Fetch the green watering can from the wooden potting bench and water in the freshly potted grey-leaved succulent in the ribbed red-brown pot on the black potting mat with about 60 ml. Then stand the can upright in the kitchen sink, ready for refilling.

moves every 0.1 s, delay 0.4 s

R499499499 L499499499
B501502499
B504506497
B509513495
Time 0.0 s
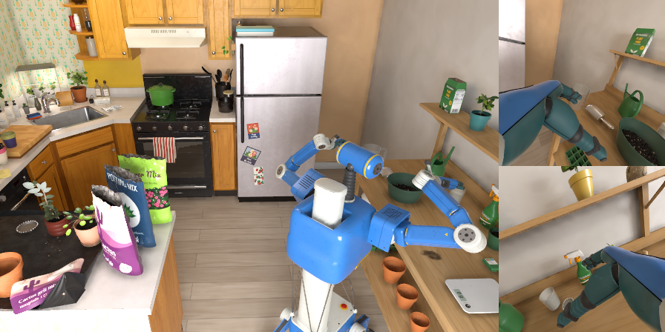C529 R747720621546547576586498449096t515488623i521606624m504606625e720722520 L654724717582552479472506404096t515512623i521394624m504394625e560767725

B514519493
B518526490
B522531487
B526536485
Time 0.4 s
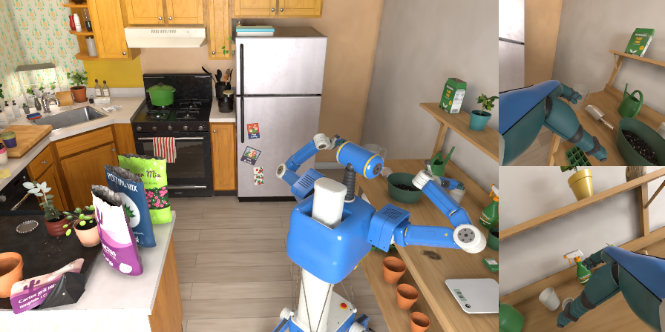C529 R748720621546547575586498449096t515488623i521606624m504606625e720722521 L654724718582553478471506405096t515512623i521394624m504394625e560767727

B530541483
B533545481
B535549480
B538552479
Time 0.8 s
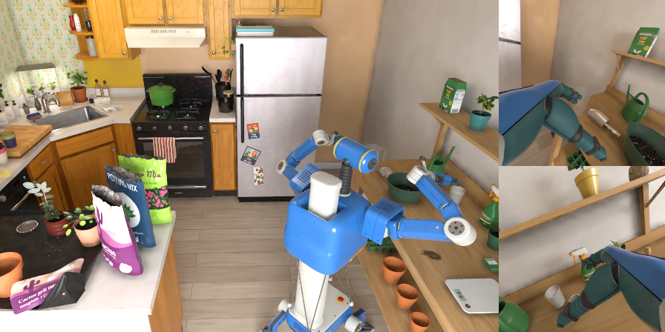C529 R746720631549547574584498446096t515488623i521606624m504606625e715722531 L656724732582553476468506405096t515512623i521394624m504394625e562767741

L498499501 B540554478
B541556477
B542558476
B541557476
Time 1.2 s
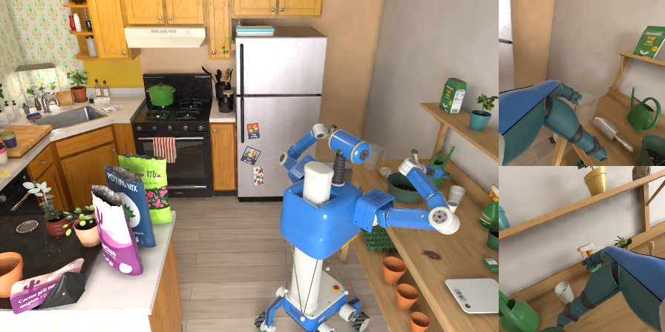C529 R744720648553547571581498441096t515488623i521606624m504606625e708722549 L660724754580553471462506408096t515512623i521394624m504394625e567767767

B541556477
B540555477
B540554477
B537551479
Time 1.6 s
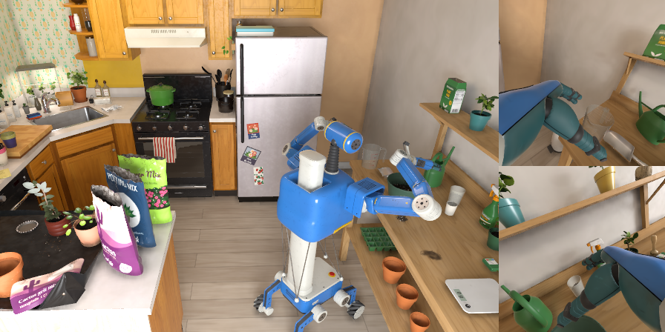C529 R743720670558547567576498435096t515488623i521606624m504606625e700722572 L667724781578553465456506410096t515512623i521394624m504394625e575767800

B534548481
B532544482
B529540483
B524534486
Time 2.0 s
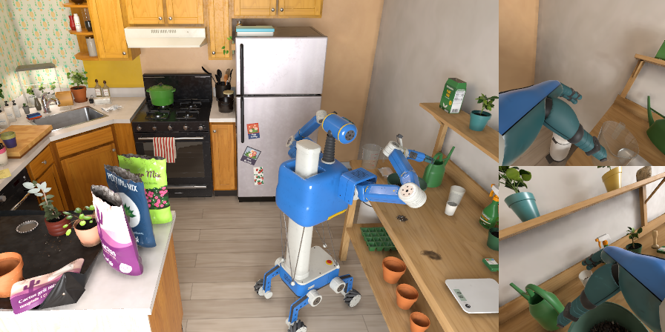C529 R744720690562547563572498430096t515488623i521606624m504606625e694722596 L676724806575552460450506414096t515512623i521394624m504394625e586767832

B521530488
B517524490
B512517493
B508511496
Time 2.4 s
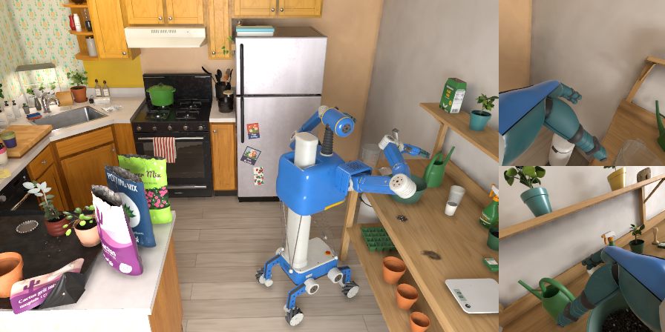C529 R745720706566547559568498427096t515488623i521606624m504606625e691722615 L683725826573552456445506417096t515512623i521394624m504394625e595767857

hold
hold
hold
hold
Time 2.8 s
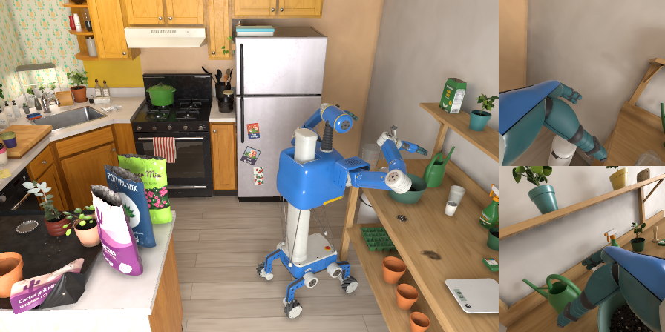C529 R746720714567547557566498425096t515488623i521606624m504606625e689723626 L688725835572552454443506418096t515512623i521394624m504394625e601767871

hold
hold
hold
hold
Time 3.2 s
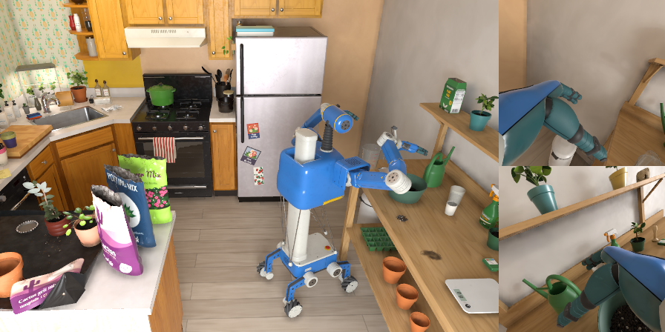C529 R747720713567547557566498425096t515488623i521606624m504606625e689723627 L688724835572553454443506418096t515512623i521394624m504394625e602767872

hold
Rt504502501i500502499
Rt531521502i501510496m500507499
Rt555551491i503526485m500518496
Rt555578471i505533477m500531489
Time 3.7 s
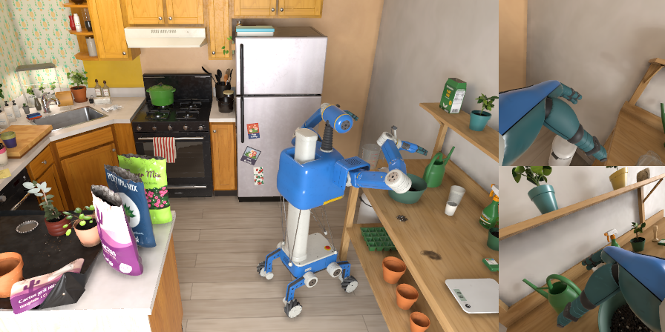C529 R747720714567547557566498425096t515488623i521606624m504606625e689722627 L688724835572552454443506418096t515512623i521394624m504394625e602767872

Rt521589454i505528477m500537480
Rt490569460m500524485
Ri501508491m500512490
Rt486514493i500502497m501505495
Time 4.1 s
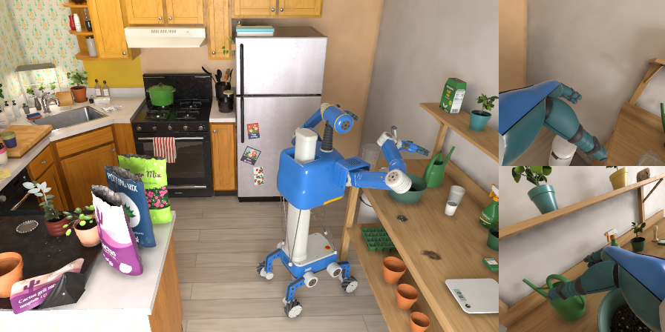C529 R747720714567547557566498425087t559519622i523621617m504619623e689722627 L688724835572552454443506418096t515512623i521394624m504394625e602767872

Rt493504498i499486509m501495503
Rt500499501i498463512m501471514
Rt504495503i497451506m500448512
Rt504495504i498458493m500447500
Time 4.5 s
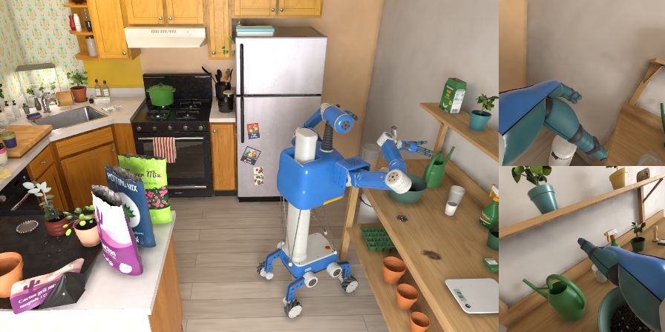C529 R747720714567547557566498425031t563599577i526640601m504649606e689722627 L688724835572552454443506418096t515512623i521394624m504394625e602767872

Rt503496502m500464493
hold
Ri500497498m500494498
hold
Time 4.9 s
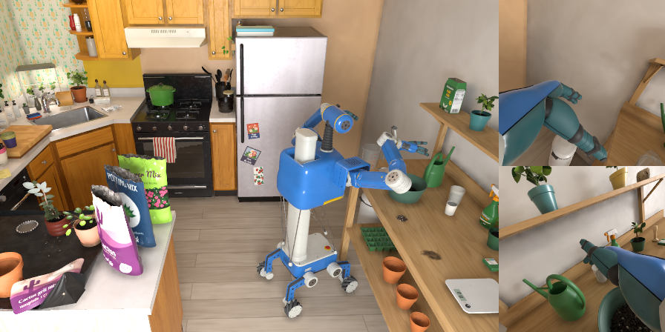C529 R747720714567547557566498425000t562598578i524596613m505610619e689722627 L688724835572553454443506418096t515512623i521394624m504394625e602767872

hold
R500499499
R501499498
R502500497500501501500
R503500496501502501500
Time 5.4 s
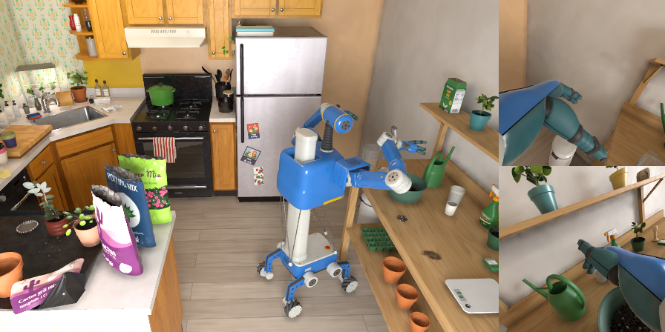C529 R747720714567547557566498425000t564595579i523580605m505584611e689722627 L688724835572553454443506418096t515512623i521394624m504394625e602767872

R504500495501502501500
R506501494501502502500
R507502493501502502500e504505500
R508502493501502502500e506507500
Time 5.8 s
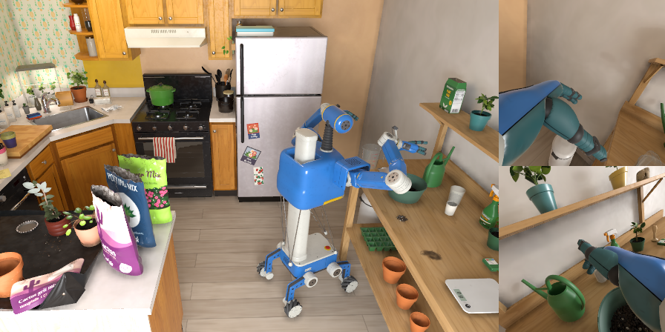C529 R748720713567547557565499424000t564595579i523580605m505584611e689723627 L688724835572553454443506418096t515512623i521394624m504394625e602767872

R509502494501502502500e506506501
R510503494501503503500e506504502
R510504495500503504500e507503502
R511504495500502504500e507504502
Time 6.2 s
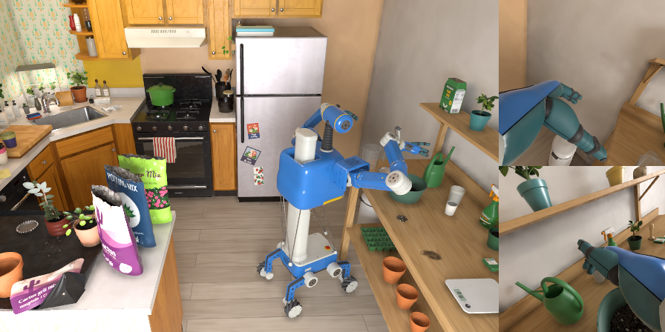C529 R751721711568548556563501422000t564595579i523580605m505584611e690724627 L688724835572552454443506418096t515512623i521394624m504394625e602767872

R512505496500502504500e508504502
R512506497500502504500e509504503
R511506499500502504500e510503505
R511506501499501504500e510502505
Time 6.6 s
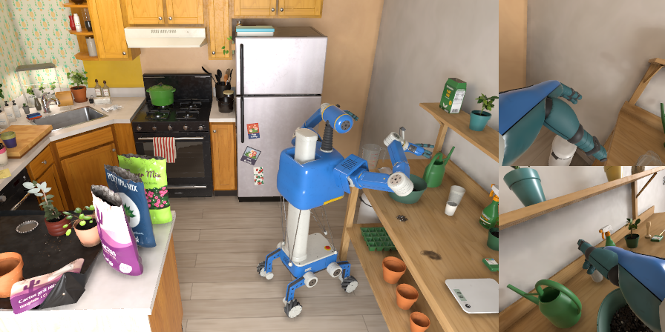C529 R755723709567551553560505420000t564595579i523580605m505584611e693726627 L688724835572553454443506418096t515512623i521394624m504394625e602767872

R510505503498501504500e511499507
R510505504498501504500e512499508
R510505505498501503500e513500509
R510504506497500503500e512497510
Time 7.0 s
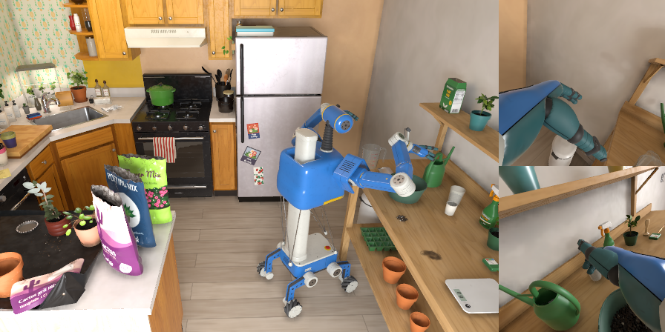C529 R761726708565556552557508418000t564595579i523580605m505584611e697728629 L688724835572553454443506418096t515512623i521394624m504394625e602767872

R508503506496500504500e511494510
R507502506495500503500e510492511
R506502507495501502500e510492511
R506501507495501502500e509491511
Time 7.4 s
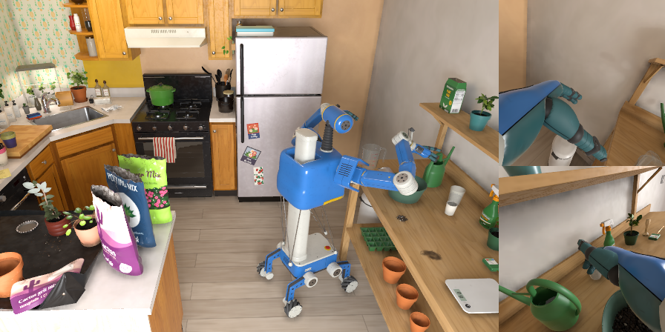C529 R765729710563561549556509418000t564595579i523580605m505584611e701728632 L688724835572553454443506418096t515512623i521394624m504394625e602767872

R506499505495501502500e507490510
R505498504494501501500e505488510
R503497503494501501500e504488509
R503496502494501501500e503488509
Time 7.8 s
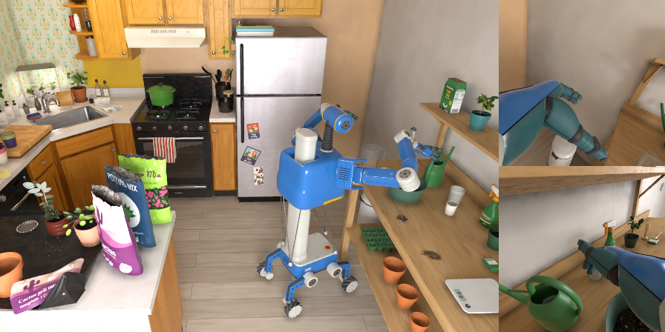C529 R769731713560567544555505417000t564595579i523580605m505584611e706725636 L688724835572553454443506418096t515512623i521394624m504394625e602767872

R503496501494502500500e502488508
R502496500495502500500e501488507
R502495499496502500500e500489506
R501495498496502500500e499490505
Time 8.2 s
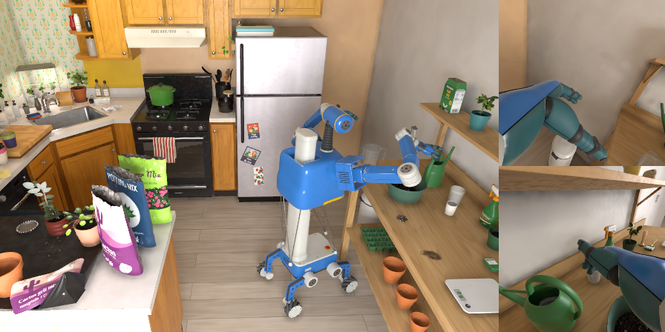C529 R771731714559571537554500416000t564595579i523580605m505584611e708720640 L688724835572553454443506418096t515512623i521394624m504394625e602767872

R501495498496501499500e499491505
R501495498496501499500e499492504
R500495497e499494503
R500496497498501500500e500496503
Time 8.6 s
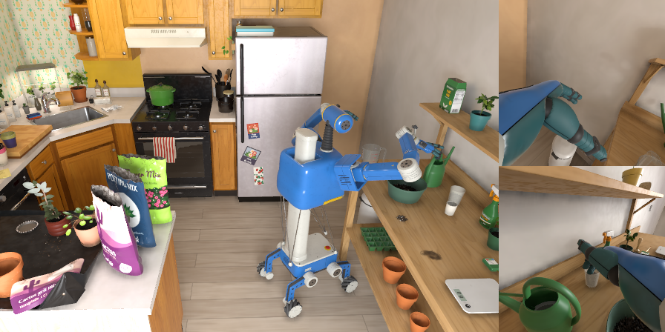C529 R772730714560574530551493414000t564595579i523580605m505584611e708715643 L688724835572553454443506418096t515512623i521394624m504394625e602767872

Re500497502
R499498499499501500500
hold
hold
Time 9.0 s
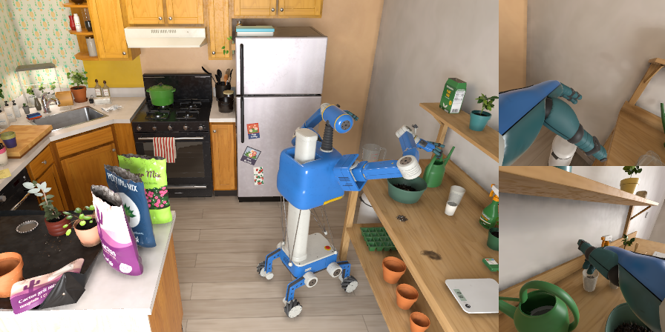C529 R773728713561575526550489414000t564595579i523580605m505584611e707712645 L688724835572553454443506418096t515512623i521394624m504394625e602767872

hold
hold
hold
R498498499
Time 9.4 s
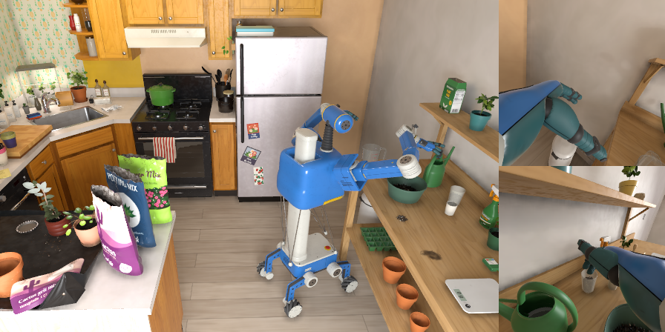C529 R773728713561575524549488414000t564595579i523580605m505584611e707711645 L688724835572553454443506418096t515512623i521394624m504394625e602767872

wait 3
R506506503
R514514507501499499500
R520518511
R522517514
R523514517
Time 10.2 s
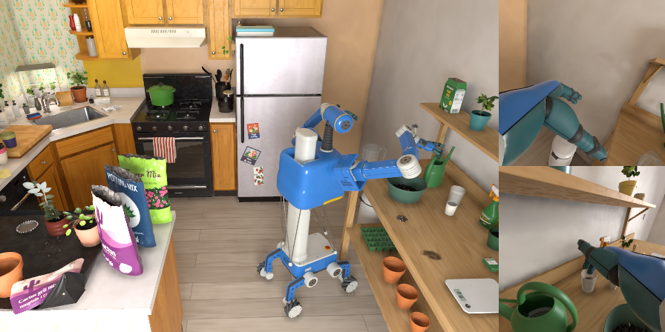C529 R773728713561575524549488414000t564595579i523580605m505584611e707711645 L688724835572552454443506418096t515512623i521394624m504394625e602767872

R523511519
R523509521
R522509521
R515508519e512499521
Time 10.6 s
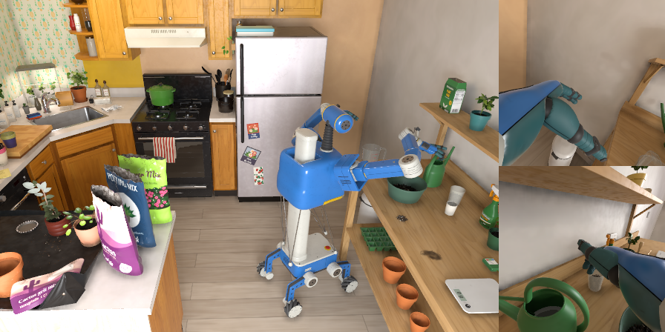C529 R780734717561575525550488414000t564595579i523580605m505584611e712712649 L688724835572553454443506418096t515512623i521394624m504394625e602767872

R508507517
R503505515
R501505512
hold
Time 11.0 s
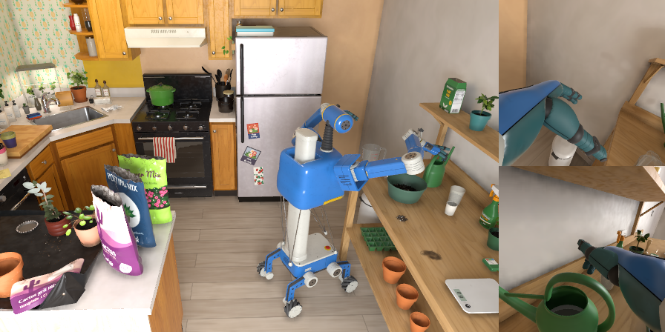C529 R791740726561575525550488414000t564595579i523580605m505584611e718713659 L688724835572553454443506418096t515512623i521394624m504394625e602767872

R500500502
hold
hold
hold
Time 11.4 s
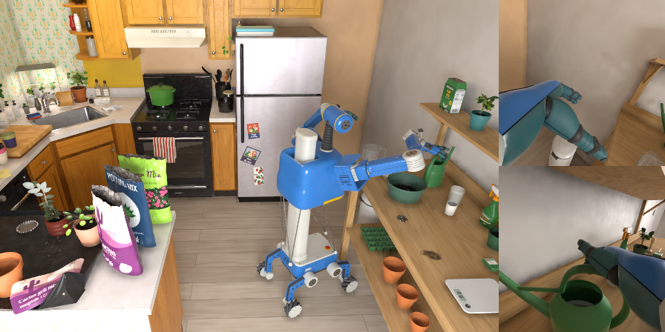C529 R793743733561575525550488414000t564595579i523580605m505584611e722712665 L688724835572552454443506418096t515512623i521394624m504394625e602767872

Ri499487493m500486492
hold
Ri500488492m500486492
Ri500490491m500488490
Ri500500501m500490490
